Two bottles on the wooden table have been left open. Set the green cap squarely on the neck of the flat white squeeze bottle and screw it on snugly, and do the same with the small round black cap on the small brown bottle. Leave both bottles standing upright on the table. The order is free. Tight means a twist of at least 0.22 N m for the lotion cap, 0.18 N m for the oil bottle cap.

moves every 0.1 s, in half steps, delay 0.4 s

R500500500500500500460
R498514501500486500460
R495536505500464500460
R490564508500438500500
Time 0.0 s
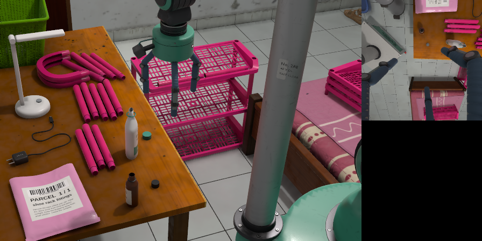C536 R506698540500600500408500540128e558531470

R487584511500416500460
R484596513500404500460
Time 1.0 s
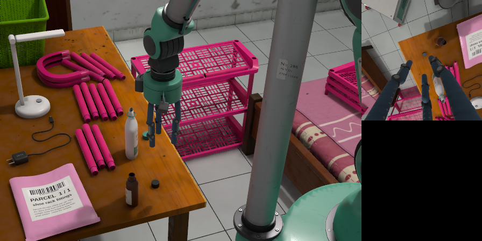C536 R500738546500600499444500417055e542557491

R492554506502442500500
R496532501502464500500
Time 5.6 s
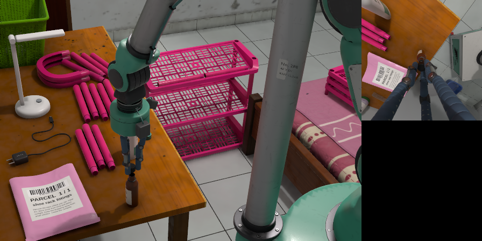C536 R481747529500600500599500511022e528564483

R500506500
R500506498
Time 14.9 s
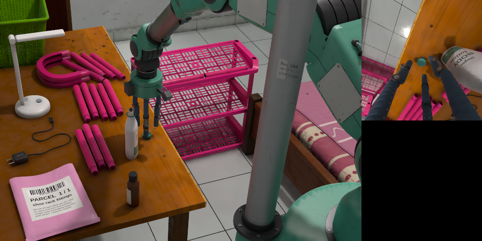C536 R487773607500600500501500400044e535615525

hold
R500498500500500500474
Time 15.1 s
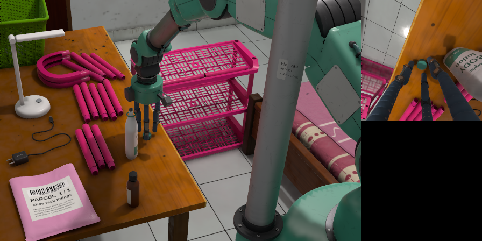C536 R487777607500600500501500400044e535618526

hold
hold
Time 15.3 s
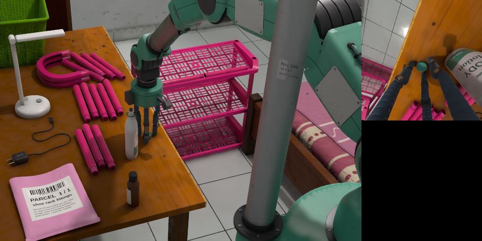C536 R487779607500600500501500400044e535618526

hold
hold
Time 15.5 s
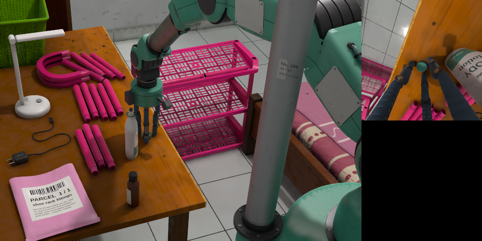C536 R487778607500600500501500400044e535618526

hold
hold
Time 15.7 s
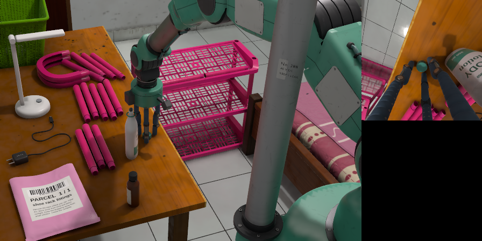C536 R487779607500600500501500400043e535618526

hold
R500474500500484500500
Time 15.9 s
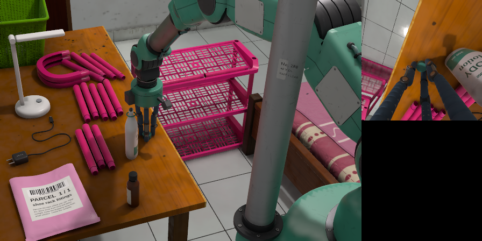C536 R487779607500600500501500400028e535618526

R501446502500466500500
R502416507500452500500
R505404505498440500500
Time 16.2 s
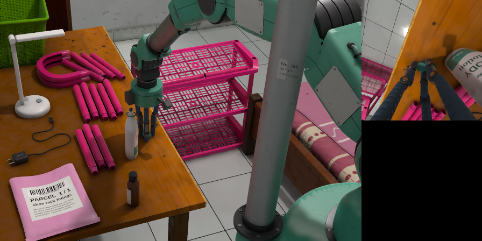C536 R487779607500600500501500400028e535618526

R503394505498434500500
R503392503498434500500
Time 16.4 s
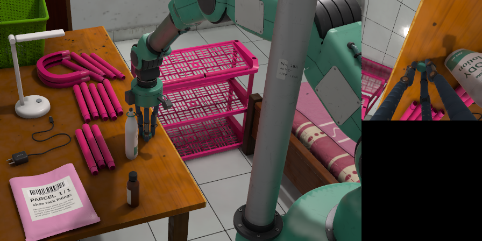C536 R487775607500600500510500400028e535613525

R497396495499434498500
R490398483500434498500
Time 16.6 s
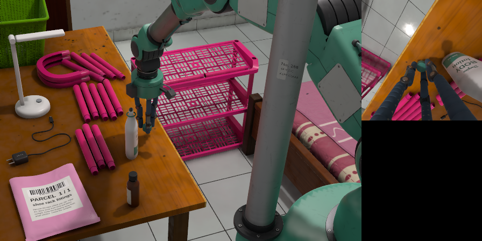C536 R487765608500600501530501404028e536605524

R476414457499434498500
R465436433498434500500
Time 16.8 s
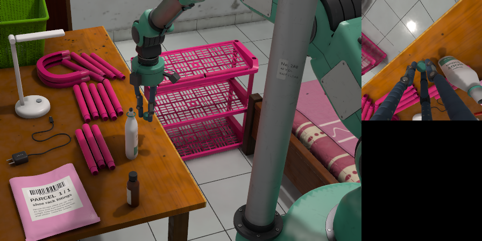C536 R488753608499600501553501415028e538596522

R460464424498438500500
R460484424498444500500
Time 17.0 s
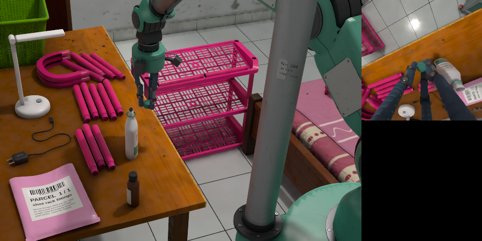C536 R487742607500600501573501431028e539588519

R466498438498456500500
R475502452498468500500
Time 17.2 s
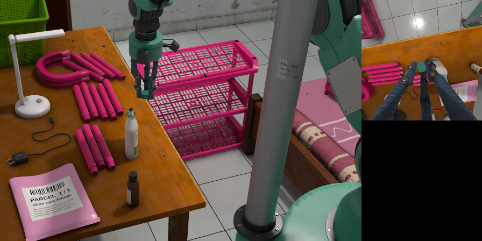C536 R484733602500600501588500452028e537580513

R488502474500482500500
hold
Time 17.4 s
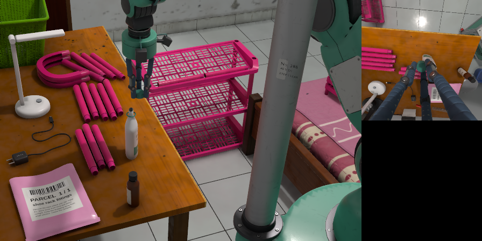C536 R480730593500600501596500473028e535576509

hold
R501498502498500501500
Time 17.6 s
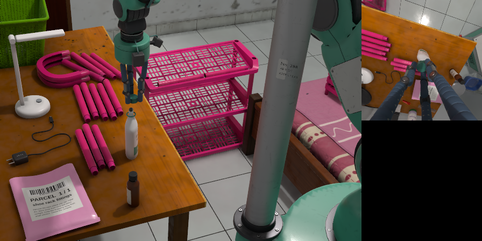C536 R476730587500600500599500489028e533574506

hold
hold
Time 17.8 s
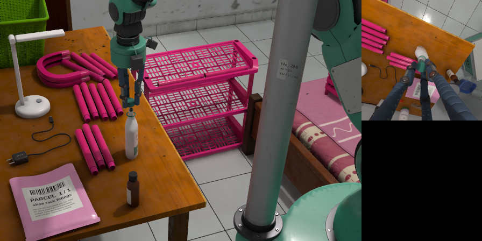C536 R475731584501600501600500494028e533574505

R502508500
R505516503
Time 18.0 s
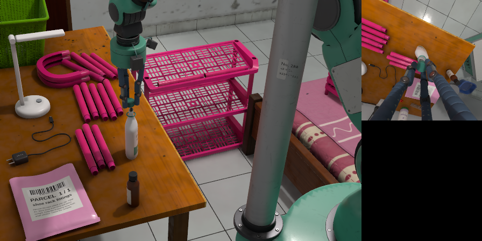C536 R475730585500600500600500494028e533574506

R505520503
R502514500
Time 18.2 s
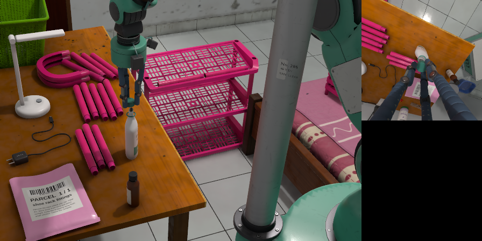C536 R475730585500600499600500494028e533574506

R500510500
R500508500
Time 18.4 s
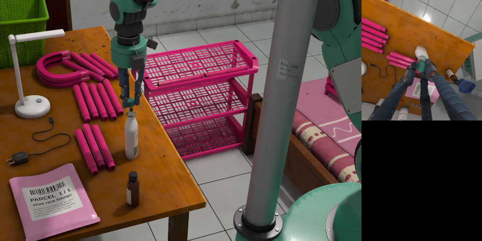C536 R476732585500600499600500494028e533575507

R500506500
R500506498
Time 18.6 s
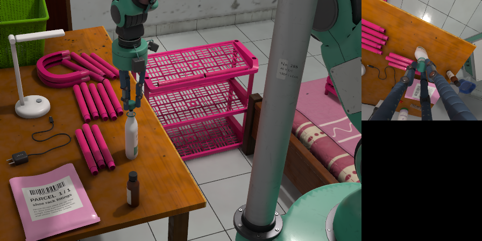C536 R476734585500600499600500494028e533577507

R500508498
R500508500
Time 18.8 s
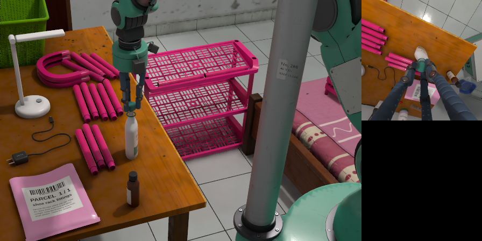C536 R476735585500600499600500494028e533577507

R500504500
R500500500
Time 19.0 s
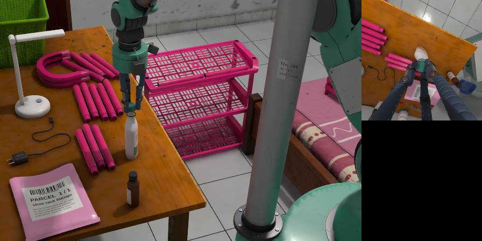C536 R476735585500600499600500494028e532578508

hold
hold
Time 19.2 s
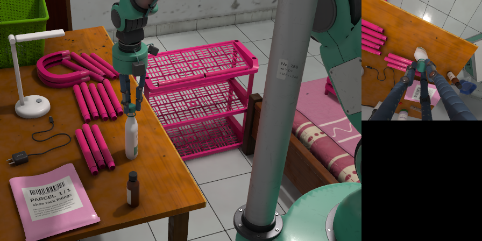C536 R476737585500600499600500494028e532578508

R500508498
R502516499502504500500
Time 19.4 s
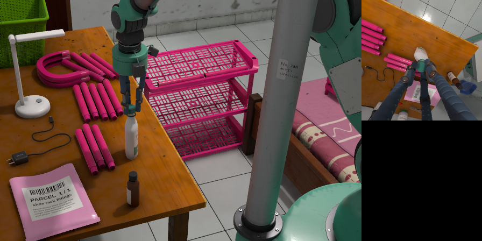C536 R476737585500600499600500494028e532578508

R503518497502522500500
R503522495500546500500
R503522497498572500500
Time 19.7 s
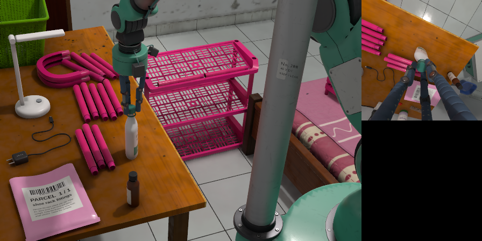C536 R476737585500600500600500494028e532579508

R503524497498592500500
R505524495500602500500
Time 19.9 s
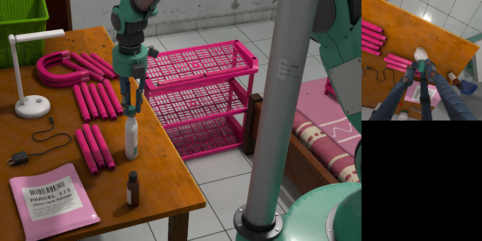C536 R476738585500600500600500490028e532579508

R505524495500604500500
R505524495498602500500
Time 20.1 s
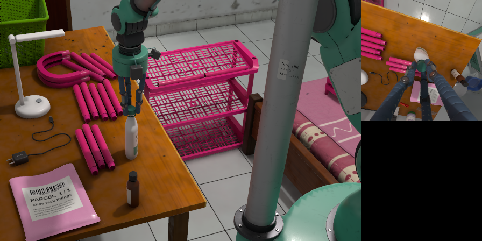C536 R476738585500600500595500470028e532579508

R503526495498602500500
R503526495500604500500
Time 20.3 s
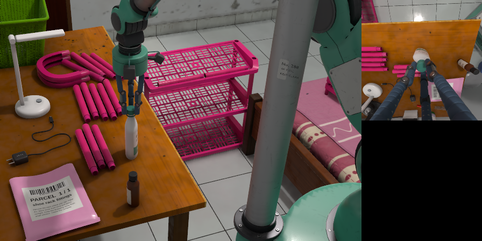C536 R476738585500600500578500437028e532579508

R505526495500604500500
R505526495498602500500
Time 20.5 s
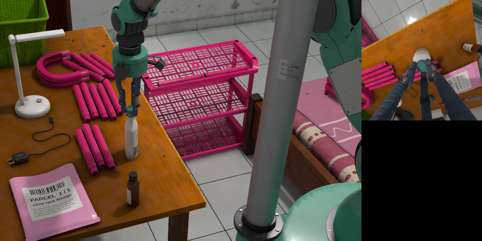C536 R476738585500600500548500412028e532579508

R506528493500602500500
R504528493500604500500
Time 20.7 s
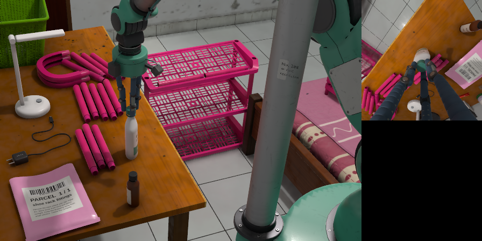C536 R476738585500600500512500401028e532579508

R504528493498604500500
R506528493500602500500
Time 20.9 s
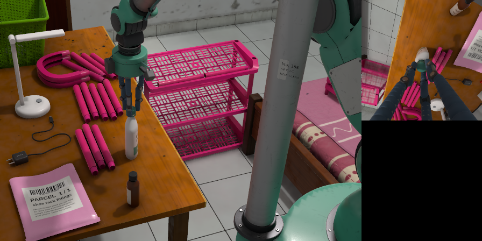C536 R476738585500600500473500404028e532579508

R504530493500602500500
R504530493500602500500
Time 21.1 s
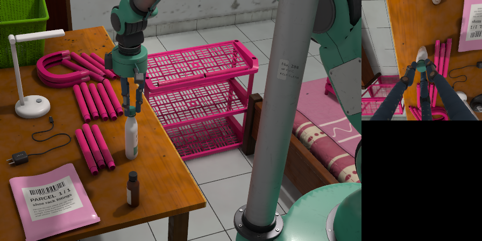C536 R476738585500600501438501421028e532579508

R504530493500604500500
R504532493500604500500
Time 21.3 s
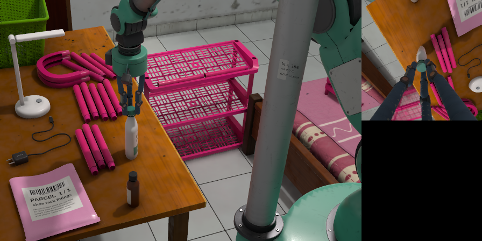C536 R476738585500600500413500451028e532579508

R504532493500602500500
R504532493500602500500
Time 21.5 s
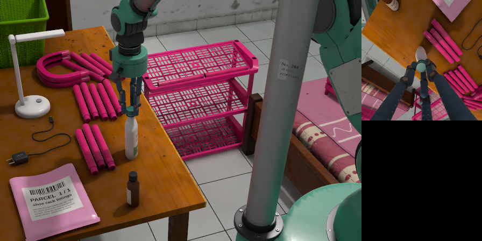C536 R476738585500600500401500487028e532579508

R504534493500604500500
R504534493500600500500
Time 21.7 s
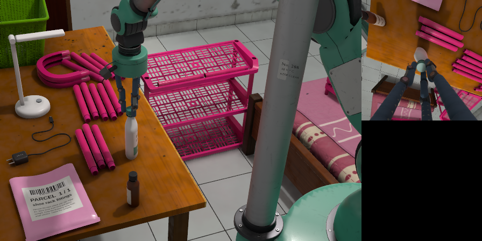C536 R476738585500600500403500526028e532580508

R504538491500586500500
R506542491500570500500
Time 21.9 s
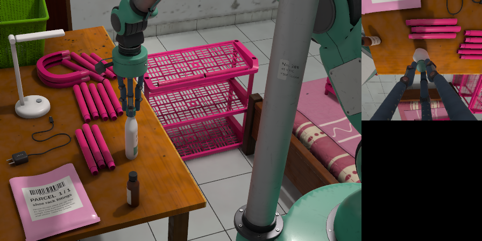C536 R476738585500600500420500561028e532580508

R506546491500556500500
R507550489498546500500
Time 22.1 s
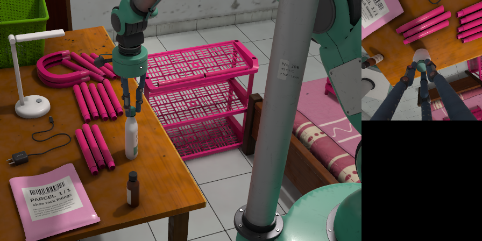C536 R476738585500600500449500586028e532580508

R509554488499538498500
R509558488499532498500
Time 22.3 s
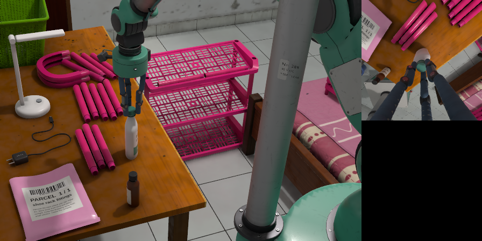C536 R476738585500600500477500597028e532580508

R510560486499526498500
R510562486499522498500
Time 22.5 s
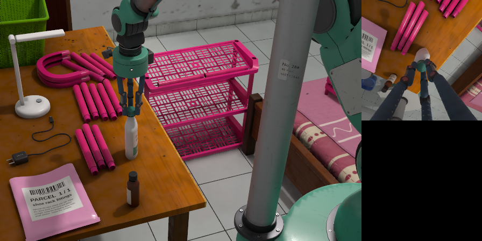C536 R476739585499600501496499600028e532579508

hold
R510562486496506499500
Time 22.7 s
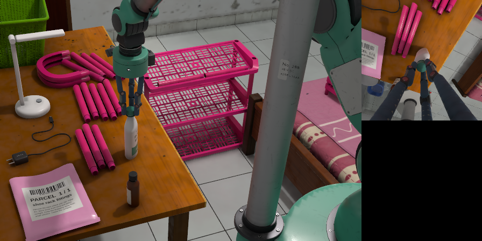C536 R476739585499600501509499600028e532580508

hold
hold
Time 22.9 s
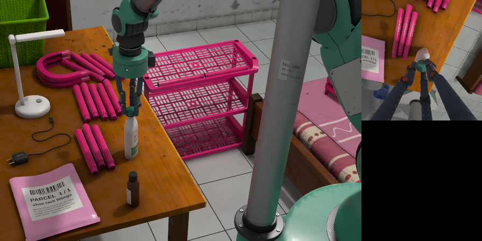C536 R476739585499600502517499599028e532579508

R507542489
R503524495
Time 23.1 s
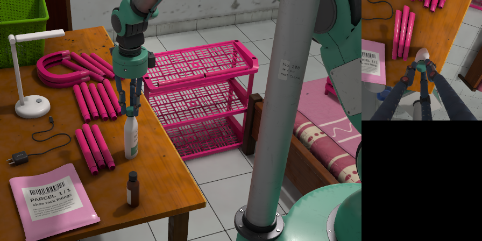C536 R476739585499600502519499598028e532579508

R503512497
R500502498498502500527
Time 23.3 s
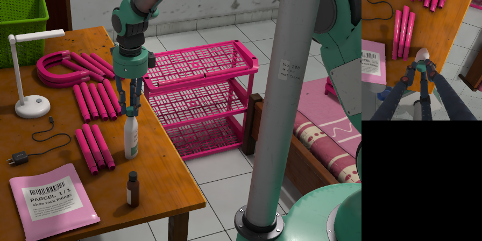C536 R476739585499600501520499598028e532579508

R500500500
hold
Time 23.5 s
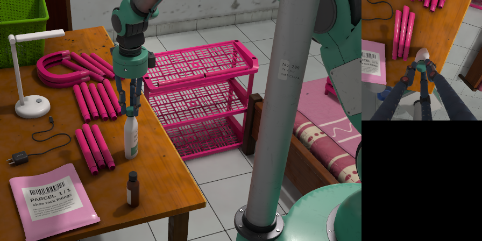C536 R476739585499600501520499598028e532579508

hold
hold
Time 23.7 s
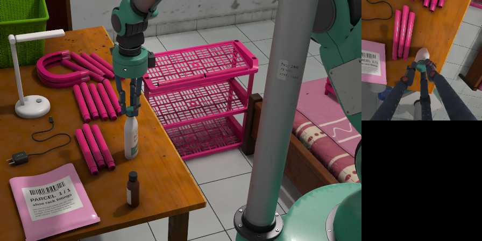C536 R476739585499600501521499598028e532579508

hold
R500496500
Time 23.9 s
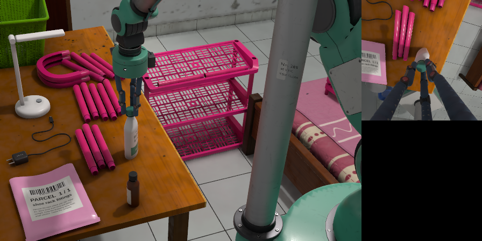C536 R476739585499600501521499598030e532579508

R500480500
R500460500
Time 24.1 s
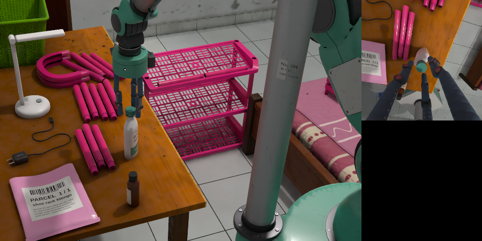C536 R476739585500600500521500598055e532579508

R500438500
R500424500
